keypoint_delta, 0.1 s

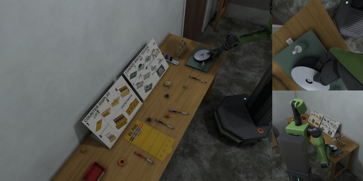R 486 1225 1243, -93 31 22, 30 95 -8, 0, tips 14 41 124, 23 55 125, 6 55 125, -10 41 59. Base. Camera 1294, -9 80 59, 99 11 0

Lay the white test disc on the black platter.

R498500495504506507505506506t500505499i500498500m500498499r500500500 B500500500
